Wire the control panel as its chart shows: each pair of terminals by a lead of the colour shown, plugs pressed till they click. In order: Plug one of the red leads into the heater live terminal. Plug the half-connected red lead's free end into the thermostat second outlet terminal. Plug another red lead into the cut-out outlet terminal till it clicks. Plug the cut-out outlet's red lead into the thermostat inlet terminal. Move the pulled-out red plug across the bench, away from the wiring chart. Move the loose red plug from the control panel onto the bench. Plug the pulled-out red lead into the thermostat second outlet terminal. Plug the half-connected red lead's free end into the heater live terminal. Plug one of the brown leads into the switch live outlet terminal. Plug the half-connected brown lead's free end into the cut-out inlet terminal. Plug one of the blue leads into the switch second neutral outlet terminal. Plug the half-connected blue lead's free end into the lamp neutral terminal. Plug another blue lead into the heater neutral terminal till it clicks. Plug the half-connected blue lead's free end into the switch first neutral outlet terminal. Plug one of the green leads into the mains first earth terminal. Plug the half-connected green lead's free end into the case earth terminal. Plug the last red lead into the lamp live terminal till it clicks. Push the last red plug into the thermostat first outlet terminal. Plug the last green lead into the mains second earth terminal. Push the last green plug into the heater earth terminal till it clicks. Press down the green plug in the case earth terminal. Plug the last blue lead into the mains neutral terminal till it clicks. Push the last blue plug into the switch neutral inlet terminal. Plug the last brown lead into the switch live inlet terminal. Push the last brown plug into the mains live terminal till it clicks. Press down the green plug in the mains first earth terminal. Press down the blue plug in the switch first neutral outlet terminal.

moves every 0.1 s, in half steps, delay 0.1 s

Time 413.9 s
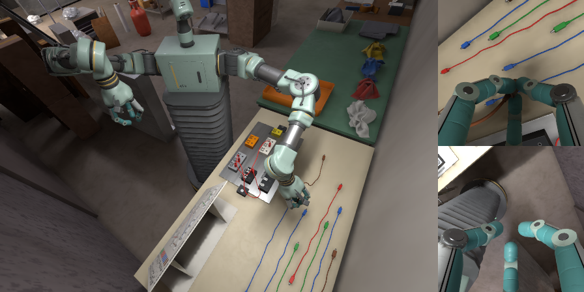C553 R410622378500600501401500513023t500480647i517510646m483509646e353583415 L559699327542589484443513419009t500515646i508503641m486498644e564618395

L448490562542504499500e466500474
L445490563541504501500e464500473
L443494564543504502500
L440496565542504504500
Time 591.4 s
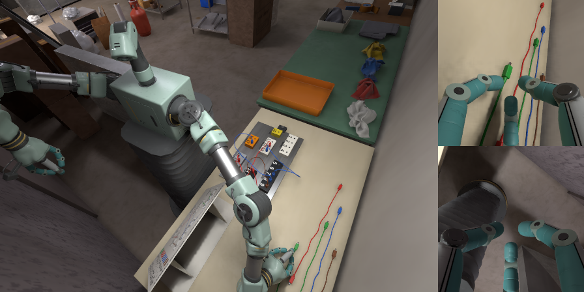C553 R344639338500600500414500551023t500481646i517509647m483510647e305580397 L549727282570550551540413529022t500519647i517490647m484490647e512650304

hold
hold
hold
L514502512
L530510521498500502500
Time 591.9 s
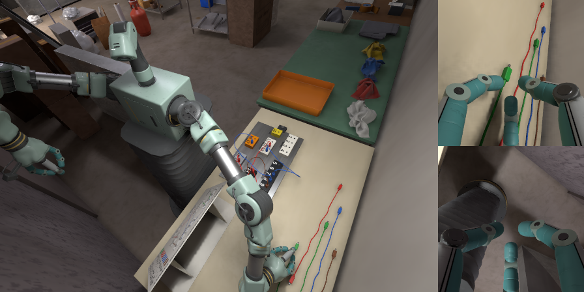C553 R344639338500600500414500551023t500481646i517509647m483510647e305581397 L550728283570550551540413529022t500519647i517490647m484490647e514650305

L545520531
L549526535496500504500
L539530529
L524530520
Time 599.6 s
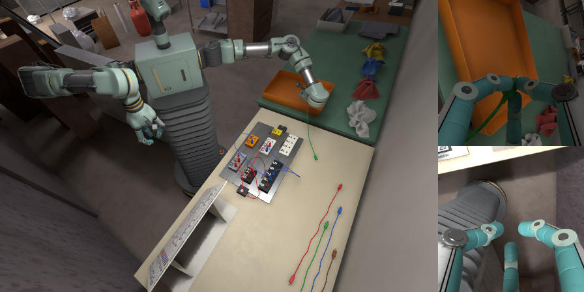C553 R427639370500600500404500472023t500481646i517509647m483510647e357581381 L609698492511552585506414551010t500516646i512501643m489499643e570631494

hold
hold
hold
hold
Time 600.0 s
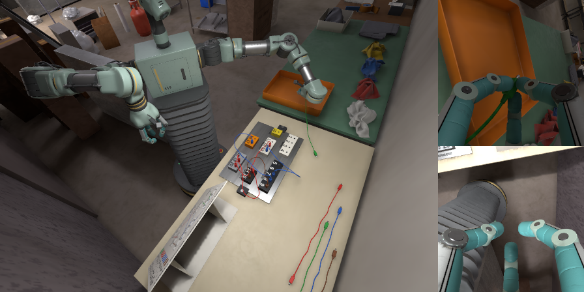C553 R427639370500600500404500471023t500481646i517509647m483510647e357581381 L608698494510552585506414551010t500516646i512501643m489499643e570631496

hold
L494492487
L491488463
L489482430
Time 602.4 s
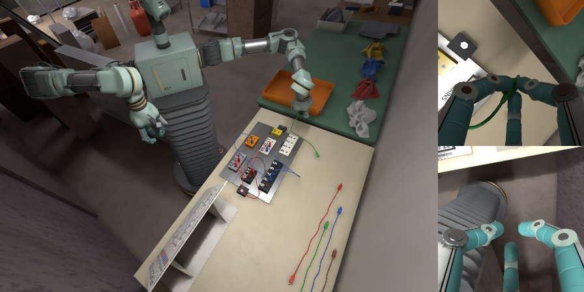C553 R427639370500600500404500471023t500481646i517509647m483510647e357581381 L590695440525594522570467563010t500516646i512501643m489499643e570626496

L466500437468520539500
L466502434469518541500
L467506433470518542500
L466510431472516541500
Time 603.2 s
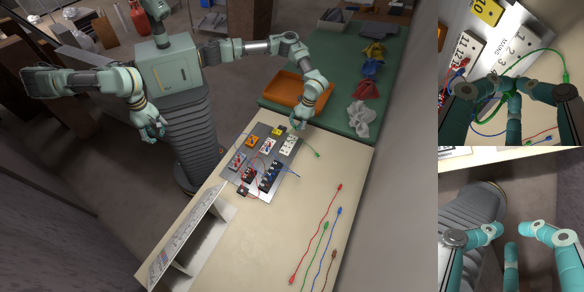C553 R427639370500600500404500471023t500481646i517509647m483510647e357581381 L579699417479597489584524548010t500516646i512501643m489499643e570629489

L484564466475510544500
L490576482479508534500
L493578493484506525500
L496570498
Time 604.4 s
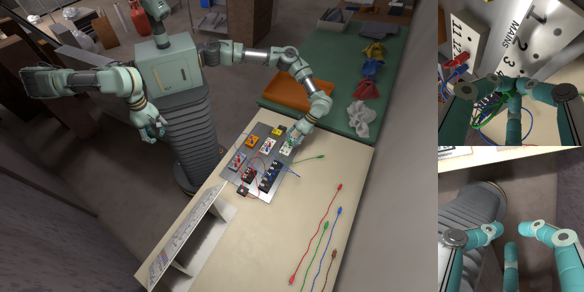C553 R427639370500600500404500471023t500481646i517509647m483510647e357581381 L576718411454586477577552537010t500516646i512501643m489499643e569639480

L497500503494500502500
L500504503491500505500
L501508504487500506500
L501510504487500506500
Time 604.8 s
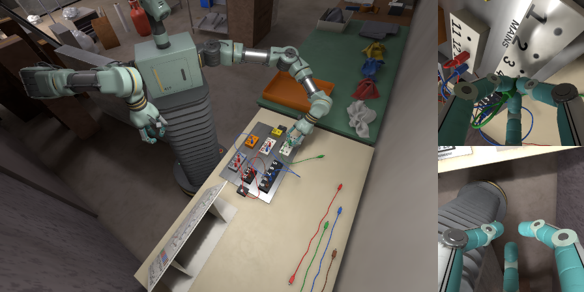C553 R427639370500600500404500471023t500481646i517509647m483510647e357581381 L576719411453585475576553536010t500516646i512501643m489499643e569639480

L498508504490500506500
L497504503
L496504501
L496504501
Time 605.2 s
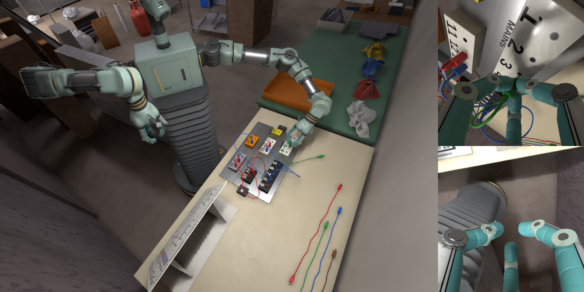C553 R427639370500600500404500471023t500481646i517509647m483510647e357581381 L576721411450581470574558533010t500516646i512501643m489499643e569642481

L497506503
L497506503
L497508503
L496508501
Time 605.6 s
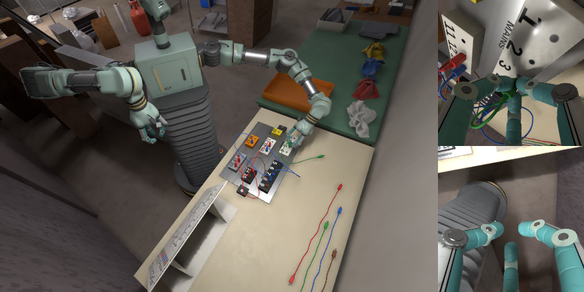C553 R427639370500600500404500471023t500481646i517509647m483510647e357581381 L576722411449581470574558533010t500516646i512501643m489499643e569642480

L497508500
hold
hold
L497504503
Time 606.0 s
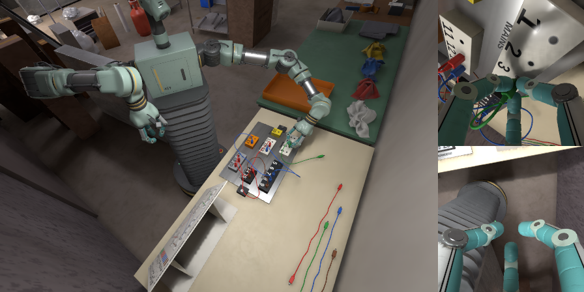C553 R427639370500600500404500471023t500481646i517509647m483510647e357581381 L576722411449581470574559533010t500516646i512500643m489499643e568643479

hold
hold
L497506503
L498510504
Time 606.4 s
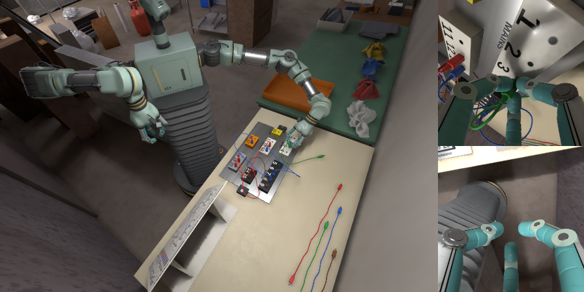C553 R427639370500600500404500471023t500481646i517509647m483510647e357581381 L576723411449581470574559533010t500516646i512500643m489499643e568643480

L498512504
L497512505
L496512504
L496512504
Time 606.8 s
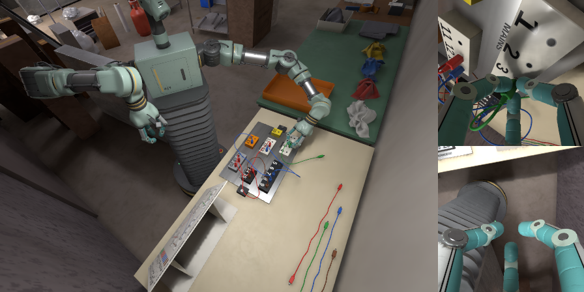C553 R427639370500600500404500471023t500481646i517509647m483510647e357581381 L576723411449581470574559533010t500516646i511499643m489498643e568643479

hold
hold
hold
L497504503i491501496m508502496
L496498501503500497500i500501500m501500500
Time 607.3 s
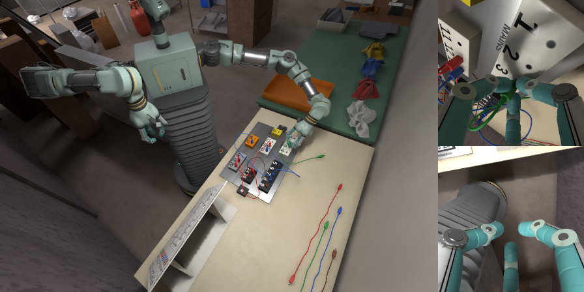C553 R427639370500600500404500471023t500481646i517509647m483510647e358581381 L576723411449581470574559533010t500516646i511499643m489498643e568643479

L494492500508500488500t500502500i501499500m499499500
L492486499514500477500t500503500i502499500m498499500
L492480499519500467500t500504500
L490474498521500463500i501499500m499499500
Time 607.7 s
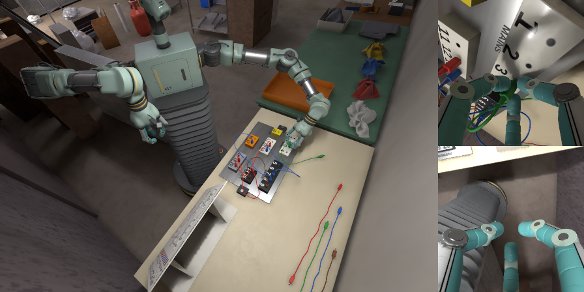C553 R428639370500600500404500471023t500481646i517509647m483510647e357581381 L576723411457587475579550536015t500519646i514498643m486497643e569640481

L492474497522500462500t500501500e504462489
L492476497522500462500
L492478494522498462500i502497501m499498501
L492478494521498463500t500501500i503495502m498496502
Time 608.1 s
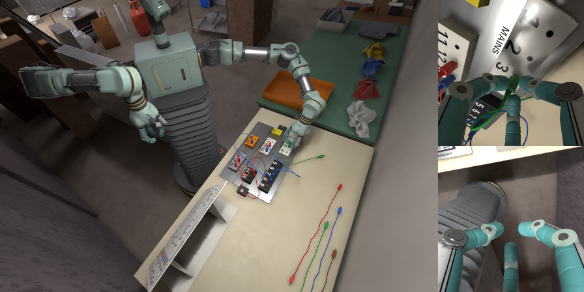C553 R427639370500600500404500471023t500481646i517509647m483510647e357580381 L575720411473595485586531540017t500520646i514497643m486496643e570635481

L492478497521498463500i503494503m497495503
L492478497521498466500i503495502m497496502
L493482498514498474500
L496488498t500500501
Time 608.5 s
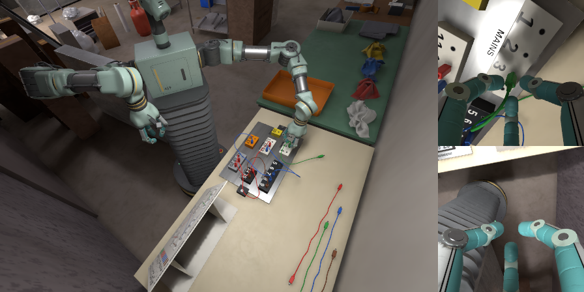C553 R427639370500600500404500471023t500481646i517509647m483510647e357580381 L575717410493600495590509544023t500521646i517491646m483491646e569632478

Lm499499501
L499496501501500499500i500499500
hold
hold
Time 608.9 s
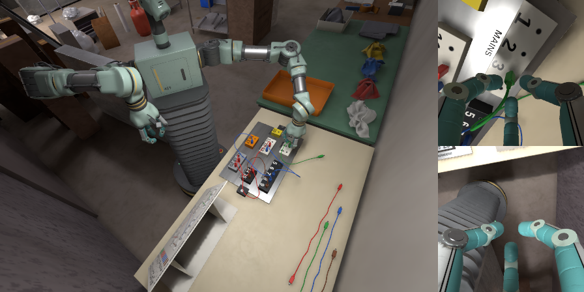C553 R427639370500600500404500471023t500481646i517509647m483510647e357580381 L575717410497600498590504544025t500521647i518490646m482490647e569631477

hold
L494498502t500494500i494504501m505503500
L491502505i492505501
Lt500494499i496502500m506503499
Lt500495499i495502499m506503499
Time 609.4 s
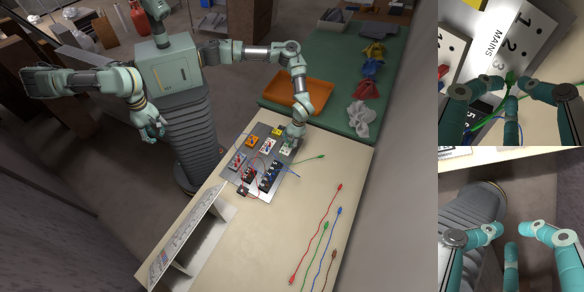C553 R427639370500600500404500471023t500481646i517509647m483510647e357580381 L575717410497600498590504544018t500516647i514492647m485492647e569631477

Lt500493497i491505495m509505496
Lt500498500i498501500m503501500
L500496503t500495498i493505496m507504496
L503498503t500489495i486508491m515508491
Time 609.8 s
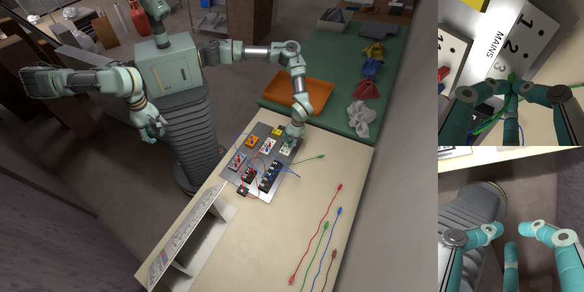C553 R427639370500600500404500471023t500481646i517509647m483510647e357580381 L575717410497600498590504544004t500510645i508495645m491495645e569631477

Lt500488493i484509489m516509489
Lt500490494i486508491m514507491
Lt500492496i488507493m512507493
Li489506493m511506493
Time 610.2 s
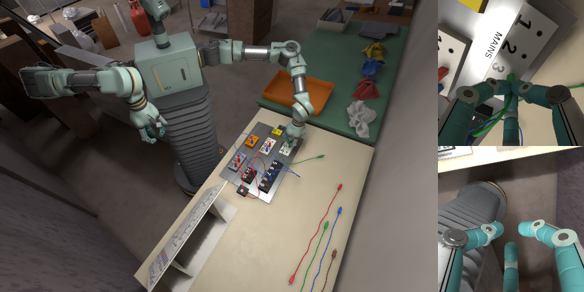C553 R427639370500600500404500471023t500481646i517509647m483510647e357580381 L575718411497600498590504544001t500509645i507496645m493496645e569631477

Lm511506494
Lt500493496i490506494m510505494
Lt500493497
Lt500494497i491505495m509505495
hold
L496498501m508504495
L496502501t500495498i492504496m508504496
L496504501
L496510501m507504496
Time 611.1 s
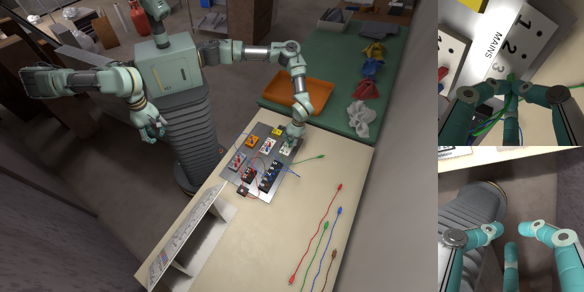C553 R427639370500600500404500471023t500481646i517509647m483510647e357580381 L575718411497600498590504544001t500509645i507496645m492496645e569631477

L497518503i493504496
L497524503t500496498i494503497m506503497
L498532504
L500532506
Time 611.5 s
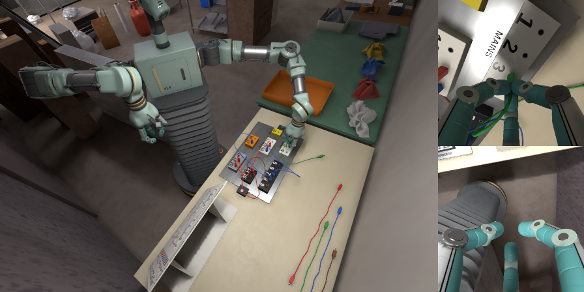C553 R427639370500600500404500471023t500481646i517509647m483510647e357580381 L575719410497600497590504544002t500509645i507496645m492496645e569632476

L500526503t500495498i493504497m507504497
L500520503t500492496i490505495m510505495
L500510503t500491496i488506494m512506494
L501502504t500490495
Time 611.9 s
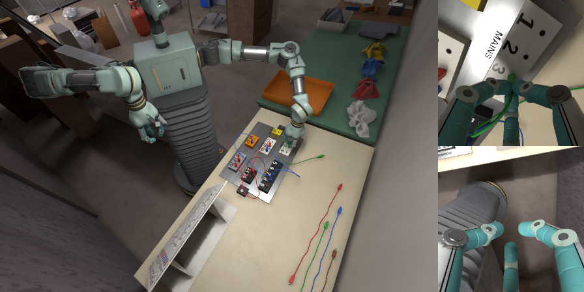C553 R427639370500600500404500471023t500481646i517509647m483510647e358581381 L575719410497600497590504544001t500510645i507497644m493497644e569632476

L498498504i487507493m512506493
L498496504
Lt500491496i488506494m511506494
Lt500492496i489506494m510505494
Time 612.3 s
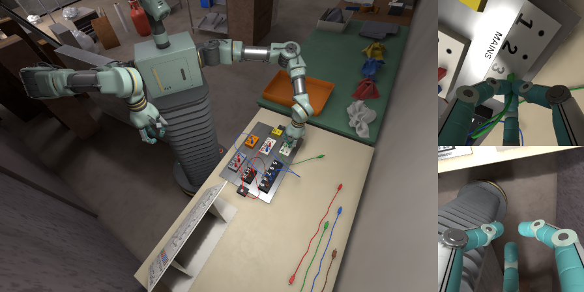C553 R428639370500600500404500471023t500481646i517509647m483510647e358581381 L575719410497600498590504544001t500509645i507497645m493496644e569632476

Li490505494
Lt500494496i491505495m509504495
Lt500494497i492504496m508504496
Lt500495497i493504496m507503496
L497496503t500498499i497501498m503501498
L497492503t500505500i504497500m496497500
L499480501t500509501i509494502m492494502
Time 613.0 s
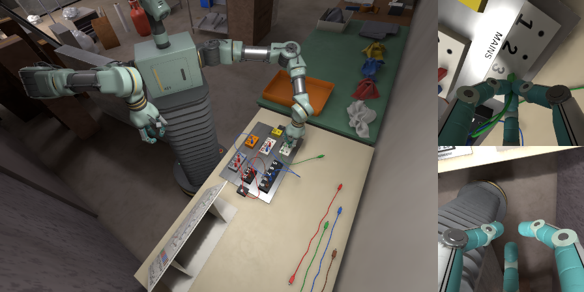C553 R427639370500600500404500471023t500481646i517509647m483510647e357580381 L575719411497600498590504544002t500510645i508496645m492496645e569632477

L499462501t500509501i509494502m491494502
L499434501
L499414501m497498501
L497406503i501500500m499500500
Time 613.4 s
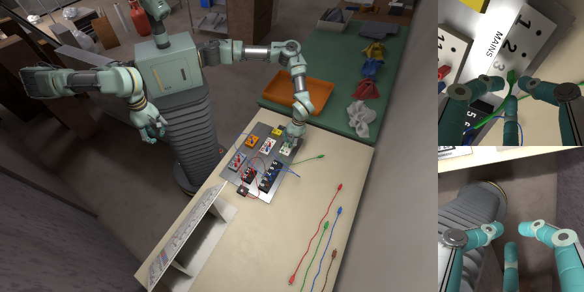C553 R427639370500600500404500471023t500481646i517509647m483510647e357580381 L575713411497600498590504544023t500519646i516490647m483490647e570629479

L497410503
L497424503
L496440501
L497462500e499484493
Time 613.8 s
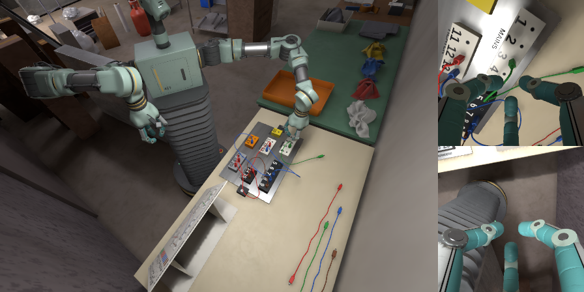C553 R427639370500600500404500471023t500481646i517509647m483510647e357580381 L575701411497600498590504544023t500520646i517490647m483490647e570626481

Le498484491
hold
hold
hold
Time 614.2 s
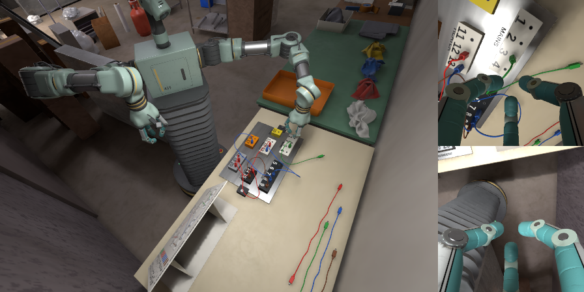C553 R427639370500600500404500471023t500481646i517509647m483510647e357581381 L575697411497600498590504544023t500520646i517490647m483490647e570623481

hold
hold
hold
B500499501
B505494510
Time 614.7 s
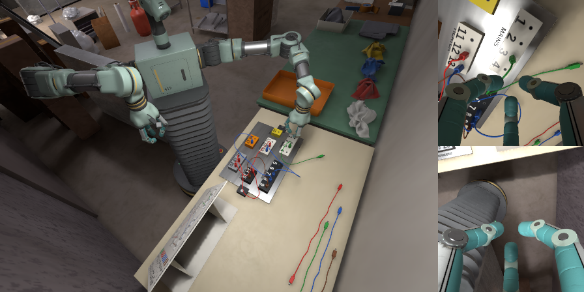C553 R427639370500600500404500471023t500481646i517509647m483510647e357581381 L575697411497600498590504544023t500520646i517490647m483490647e570623481

L496496501 B513485526
B522474544
B530466557
B535461566
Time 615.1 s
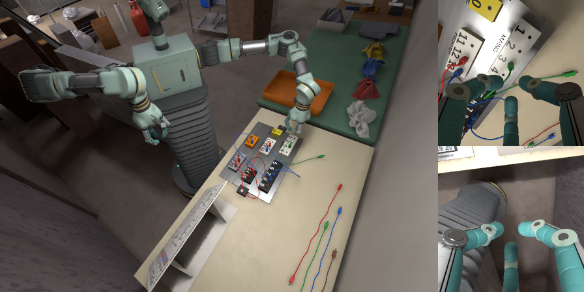C553 R433639364500600500407500463023t500481646i517509647m483510647e362581364 L576697417497600497585504552023t500520646i517490647m483490647e563623486

B536459569
B534461565
B529468555
B521477541
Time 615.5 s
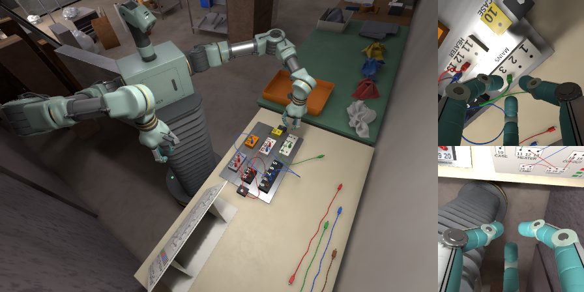C553 R443639346500600501416501446023t500481646i517509647m483510647e375581337 L574696425498600498574503567023t500520646i517490647m483490647e550623494

B511487523
hold
hold
hold
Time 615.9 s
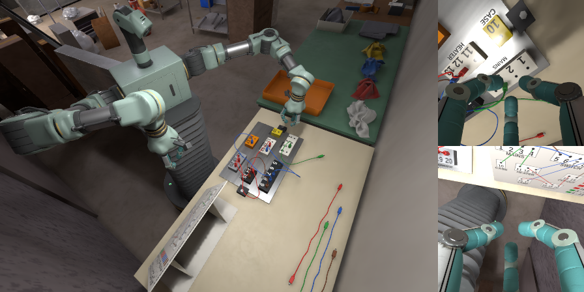C553 R448639343500600500419500441023t500481646i517509647m483510647e378580331 L575697430498600497570504571023t500520646i517490647m483490647e546623496

hold
hold
hold
hold
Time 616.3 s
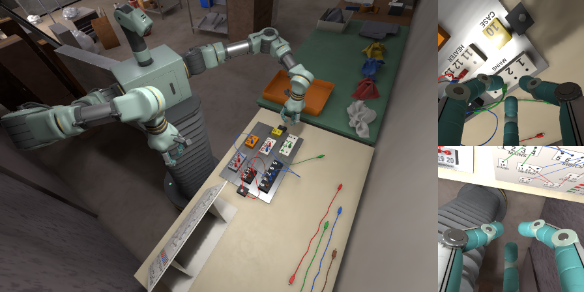C553 R448639344500600500419500441023t500481646i517509647m483510647e378581332 L575697431498600497570504571023t500520646i517490647m483490647e547623495

hold
hold
L507498491504502494500i499500500m501500500
L519500473511502489500t500496499i494503498m506503498
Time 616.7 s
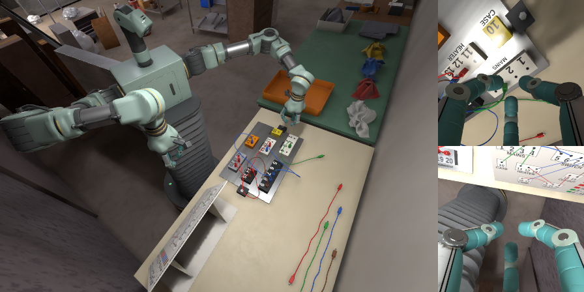C553 R448639344500600500419500441023t500481646i517509647m483510647e378581332 L575697430498600497570504571023t500520646i517490647m483490647e547623495

R497500497 L536504451520506481500t500498500i499501500m501501500
L547506435526506474500t500496498i494503497m506503497
L555508428530510468500t500501501i502499501m498499501
L559510424531510465500t500501501
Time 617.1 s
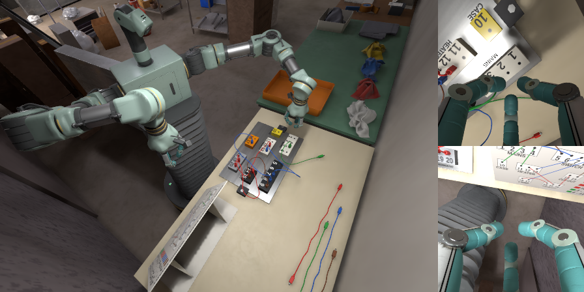C553 R448639344500600500419500441023t500481646i517509647m483510647e378581332 L580698425505600505572493569016t500517646i514492646m486492646e549621484

L560512425530512464500
L560514425530514462500
L556520427530516462500
L555528430530518462500
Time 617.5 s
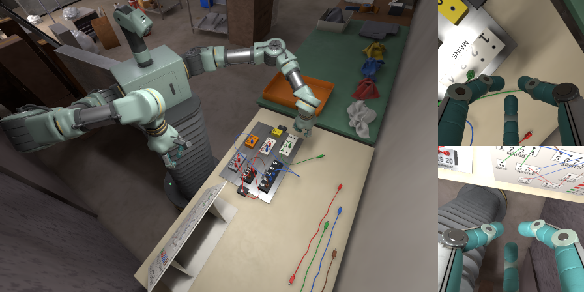C553 R448639344500600500419500441023t500481646i517509647m483510647e378581332 L591700412527594522572465560020t500518647i515491647m485491647e548622457

L549540434528520463500
L544550443525522461500
L533562454523526462500
L523570467521528463500
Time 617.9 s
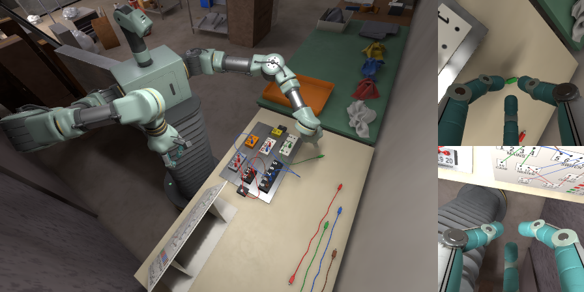C553 R448639343500600500419500441023t500481646i517509647m483510647e378581332 L600707402547582532568443546020t500518647i516491647m484491647e543630439

L513574479518532465500
L508572488516534465500
L503568492513538469500
L501564493510538472500
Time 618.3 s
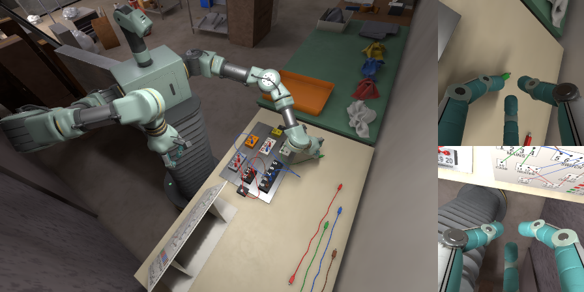C553 R448639343500600500419500441023t500481646i517509647m483510647e378581332 L604717398565569531563428530020t500518647i516491647m484491647e540637435

L500554496506532478500
L499544498503524486500
L497526499
hold
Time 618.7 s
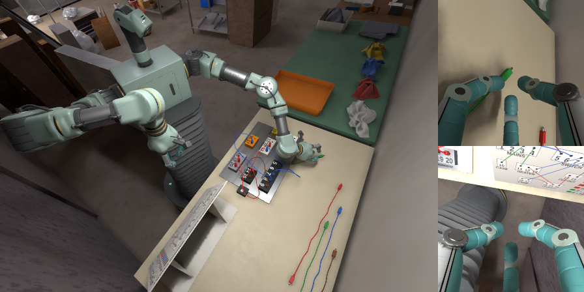C553 R448639344500600500419500441023t500481646i517509647m483510647e378581332 L605726397578559521557419515020t500518647i516491647m484491647e539645434

hold
hold
hold
L513504505
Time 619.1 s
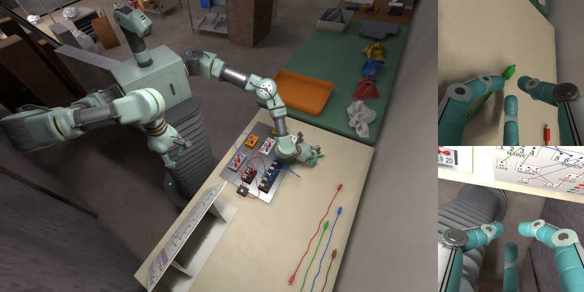C553 R448639344500600500419500441023t500481646i517509647m483510647e378581332 L605728396579558519556418514020t500518647i516491647m484491647e539646434

L530510509
L547522513502498499500
L553528513
L540532512
